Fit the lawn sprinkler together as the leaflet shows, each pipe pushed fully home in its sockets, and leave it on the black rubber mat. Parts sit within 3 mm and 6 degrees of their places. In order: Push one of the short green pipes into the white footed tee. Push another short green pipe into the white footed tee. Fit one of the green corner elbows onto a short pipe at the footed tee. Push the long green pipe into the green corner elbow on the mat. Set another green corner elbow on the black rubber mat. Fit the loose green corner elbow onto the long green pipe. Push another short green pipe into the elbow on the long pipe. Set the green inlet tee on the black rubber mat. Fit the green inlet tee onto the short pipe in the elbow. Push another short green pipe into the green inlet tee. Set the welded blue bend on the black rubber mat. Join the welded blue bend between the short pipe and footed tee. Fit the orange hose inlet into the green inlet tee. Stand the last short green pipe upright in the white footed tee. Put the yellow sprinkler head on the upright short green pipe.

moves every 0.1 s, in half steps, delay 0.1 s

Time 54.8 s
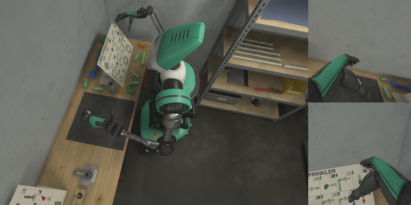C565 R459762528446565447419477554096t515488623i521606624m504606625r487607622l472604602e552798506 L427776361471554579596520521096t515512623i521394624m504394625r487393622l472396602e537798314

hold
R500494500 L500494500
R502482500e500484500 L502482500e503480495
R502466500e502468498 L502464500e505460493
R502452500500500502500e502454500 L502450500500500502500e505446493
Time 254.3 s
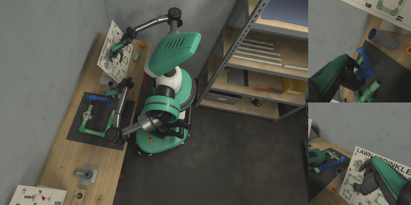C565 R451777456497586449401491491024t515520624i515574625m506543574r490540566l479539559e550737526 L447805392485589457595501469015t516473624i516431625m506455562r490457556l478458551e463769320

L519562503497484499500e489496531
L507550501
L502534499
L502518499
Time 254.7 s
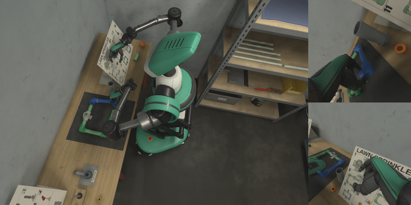C565 R451777457497586449401491491024t515520624i515574625m506543574r490540566l479539559e550737526 L451817392489588454598501478016t517474624i515433625m506455562r490457556l478458551e459764326

Lt499487496i501509498
hold
Lt499495499i500504499
Lt498509504i498493503m500502512r500503510l501503508
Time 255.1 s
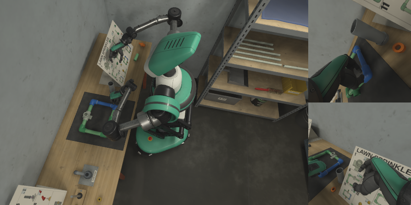C565 R451777457497586449401491491024t515520624i515574625m506543574r490540566l479539559e550737526 L451818392489588454598500478000t517462621i517441623m506455562r490457556l478458551e459765326

Lt499506504i499496503
Lt499502502i499498502
Lt500495500i501504500l500500502
Lt500494500i501505500
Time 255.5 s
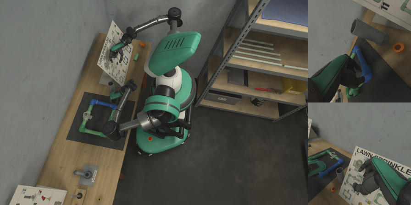C565 R451777457497586449401491491024t515520624i515574625m506543574r490540566l479539559e550737526 L451818392489588454597500478004t515467624i515438626m506457574r490460566l479461559e459765326

Lt500495500i501505500
Lt500496500i500505500
Lt500495500i500505500
R499500498 L500498500i500505500
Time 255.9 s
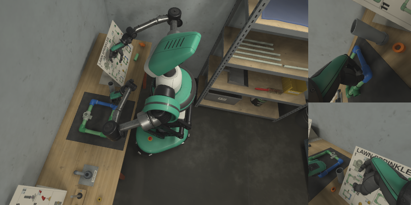C565 R451777457497586449401491491024t515520624i515574625m506543574r490540566l479539559e550737526 L451818392489588454597500478000t515460624i516444626m506457574r490460566l479461559e459765326

R497500488 L502486504t500498499
R494498472 L502470505502500499500t500493498i501507498m500500499r500500499l500500499
R490498452 L497458499510502498500t501487496i502512495m500500497r500500497l501500497
R487498436 L491452489523506497500t500494498i501505498
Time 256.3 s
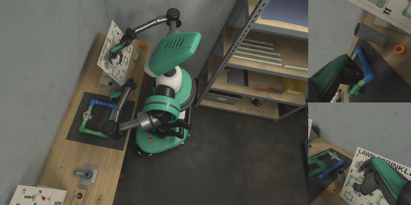C565 R450777453497586449401491491024t515520624i515574625m506543574r490540566l479539559e548739526 L451814393490589455597500477000t515458624i516447626m506457574r490460566l478461559e459764327

R487498429 L485454476539510494500m500500497r500500497l501499497
R486498434 L480458465552514490500t500496499i501504499m500500497r500500497e558460359
R489498450 L478464459558516488500m500500497r500499498l500499498e587454344
R495498467 L478468459560516487500e611450353
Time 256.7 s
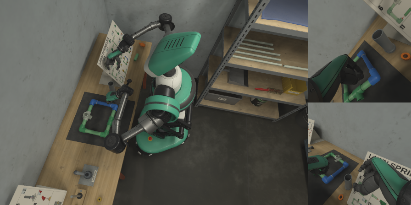C565 R447777439497586449401491491024t515520624i515574625m506543574r490540566l479539559e536749525 L448806389493599485595502470000t515458624i517446626m506456569r490460561l479460555e465758307

R498500486 L478474459559516485500t501496498r500499499
R500500496 L477478458558516483500
L476480456556514482500
L474480457550512485500
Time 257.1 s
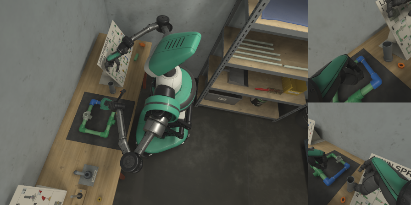C565 R447777436497586449401491491024t515520624i515574625m506543574r490540566l479539559e531751524 L444800382505597526592506461000t515458624i517446626m506457568r490459560l479460554e489748281

L471478458538508488500t500496499
L471480458525504491500
L476482465514502496500
L482486475
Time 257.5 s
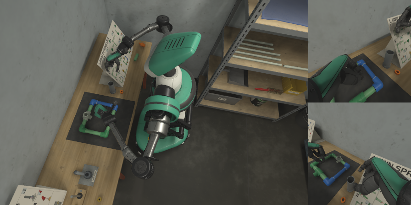C565 R447777436497586449401491491024t515520624i515574625m506543574r490540566l479539559e531751524 L439796375514587547590508458000t515458624i517447626m506457568r490459560l479460554e503741274

L492492486
L498498495t500496498i500503498
hold
Li501503499
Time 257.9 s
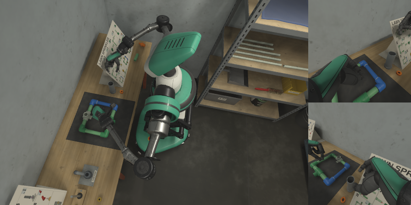C565 R447777436497586449401491491024t515520624i515574625m506543574r490540566l479539559e531751524 L437794372514586549590509458000t515458624i516446625m506457568r490459560l479460554e505739273

Lt500497499
B501504508
B502510523
B503519540
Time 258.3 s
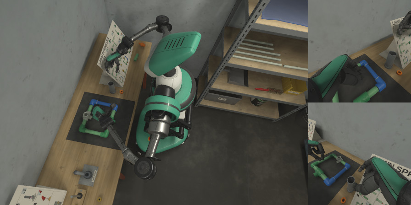C565 R446777434498586449401491490024t515520624i515574625m506543574r490540566l479539559e530751523 L437794370513586548591509459000t515458624i517446626m506457568r490459560l479460554e506740273

B503525553
B504530563
B504532569
B504532569
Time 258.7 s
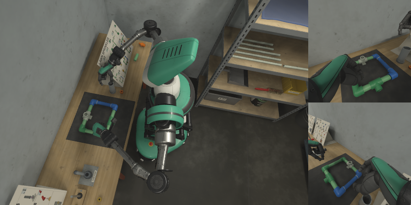C565 R438777406506586449404491474024t515520624i515574625m506543574r490540566l479539559e510751510 L440795341506586550596509475000t515458624i517446626m506457568r490459560l479460554e521740259

B503529563
B503524552
B503518538
B502510522
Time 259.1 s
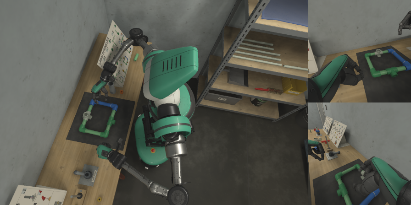C565 R435777376515586451410491457024t515520624i515574625m506543574r490540566l479539559e486752490 L448795312497586551599509492000t515458624i517446626m506457568r490459560l479460554e544739245

hold
hold
hold
hold
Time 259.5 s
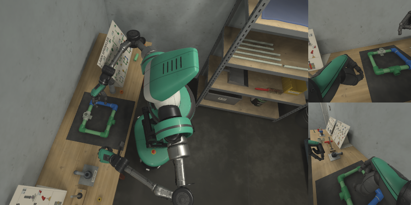C565 R435777373516586451411491455024t515520624i515574625m506543574r490540566l479539559e482751485 L449795309496586550599509494000t515458624i517446626m506457568r490459560l479460554e549739242

hold
R494506512t500499500i500501500 L501504514
R491514528502502500500 L499508536t500503500i499497500m500500501r500500501l500500502
R489520536506514500500 L498514562496502502500t500515501i498486501m500500504r500501503l500500503
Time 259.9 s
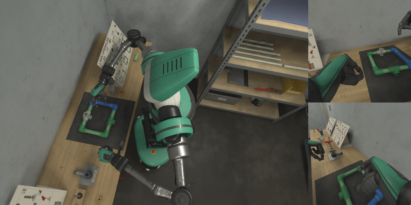C565 R434778374516586452411491455025t515519624i515575625m506543574r490540566l479539559e482751485 L449795311496586550599509494000t515458624i517446626m506457568r490459560l479460554e548740242

R491520534514528501500 L499518580494504504500t500522500i498480500m500500506r500501505l500500503
R493520530522542499500 L500524600488506506500t500519500i498483500
R493520526528554499500 L498526614484508511500l500500502
R491520524530560497500 L497528622483508515500t500504500i500497500
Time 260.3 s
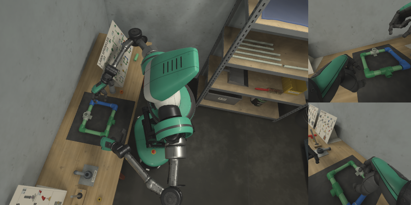C565 R432782381506591460403496476026t515519624i515575625m506543574r490540566l479539559e485750487 L449800329494589545599512489023t515479624i515426626m506457574r490460565l479460558e537746243

R491518522530562493500 L497528622483508517500t500501500i500499500l500501501e392574546
R493518518528562489500 L496528614485508515500
R493516516528562487500 L498530602486508513500
R493518514527562483500e429514419 L499534584490504508500t500499500i500501499
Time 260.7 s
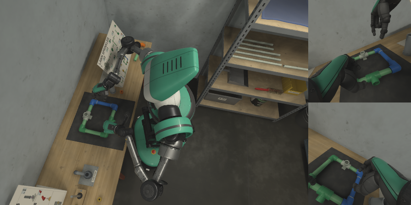C565 R430787387498597478402502520026t515519624i515575625m506543574r490540566l479539559e473758476 L448806353488593535596520482026t515481624i515425626m506457574r490460566l478461559e515761251

R494520512525562479500e433478428 L500534564494502506500
R492518512521560477500e438430446 L499530536
R491518514519558477500e448406456 L501528514
R491518518517558475500e460412459 L502518502
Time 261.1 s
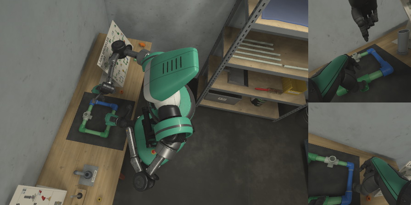C565 R429791390507600493421509561026t515519624i515575625m506543574r490540566l479539559e459754462 L448813365485594531595523479024t515480624i515426625m506457574r490460566l478461559e505772262

R491518518513560473500e470434459 L502506500
R491522518509562470500e479460465
R489526518505562470500e487480474
R491528520501560470500e491484480
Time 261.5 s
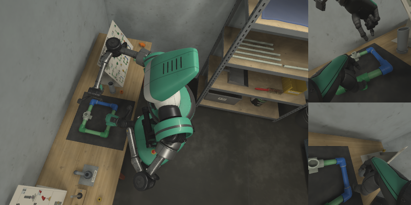C565 R427796394524597495458516589026t515519624i515575625m506543574r490540566l479539559e453740454 L448815365485594532595523479024t515480624i515426625m506457574r490460566l478461559e505773262

R493530520497558470500e496480490
R493530520495556472500e498482496
R493532520493552476500e500488500
R495536518493540482500e500494500
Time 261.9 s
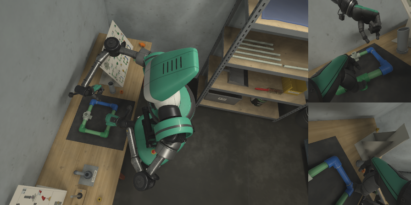C565 R426802398539590479502522598026t515519624i515575625m506543574r490540566l479539559e452736452 L448815365485594532595523479024t515480624i515426625m506457574r490460566l478461559e505773262

R495538514494526488500e502504504
R498536508496514494500e502512504
R500532504
R500518502
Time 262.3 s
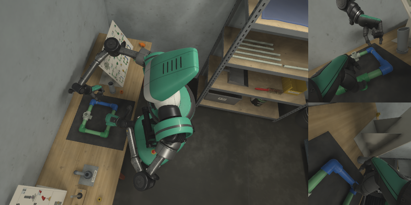C565 R425810400541586469521524595026t515519624i515575625m506543574r490540566l479539559e452737452 L448815365485594532595523479024t515480624i515426625m506457574r490460566l478461559e505773262

R502508500
hold
hold
hold
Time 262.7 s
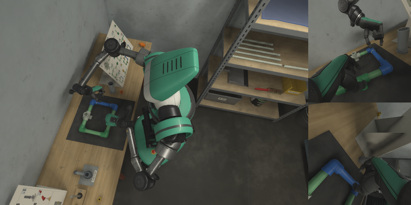C565 R425812400541586469521524595026t515519624i515575625m506543574r490540566l479539559e452738452 L448815365485594532595523479024t515480624i515426625m506457574r490460566l478461559e505773262

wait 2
R504518496
R510538492
R514550487
R511548486
